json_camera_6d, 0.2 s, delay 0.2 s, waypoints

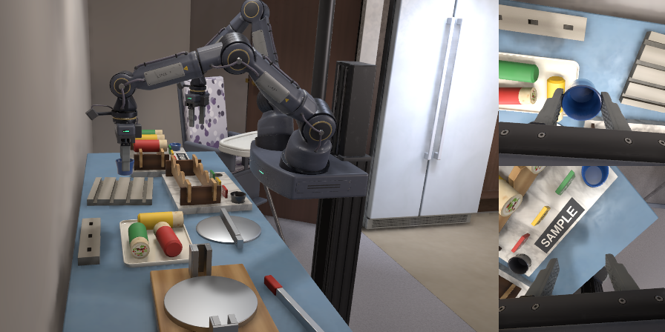R -217 -180 2012, -6 96 29, 45 -23 86, 65. L -351 -7 1375, -6 96 28, -31 -29 91, 51. Base. Camera 590, 6 -96 -29
{"right": {"position": [-0.217, -0.180, 2.012], "rotation": [-0.890, -0.180, 0.418, 0.451, -0.232, 0.862], "gripper": 0.065}, "left": {"position": [-0.351, -0.007, 1.375], "rotation": [-0.948, 0.033, -0.316, -0.312, -0.288, 0.905], "gripper": 0.051}, "base": [0.000, 0.000, 0.000]}

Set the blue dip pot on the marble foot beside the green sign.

{"right": {"position": [-0.217, -0.180, 2.011], "rotation": [-0.890, -0.181, 0.418, 0.452, -0.234, 0.861], "gripper": 0.065}, "left": {"position": [-0.350, -0.006, 1.374], "rotation": [-0.948, 0.033, -0.316, -0.312, -0.291, 0.904], "gripper": 0.048}, "base": [0.000, 0.000, 0.000]}
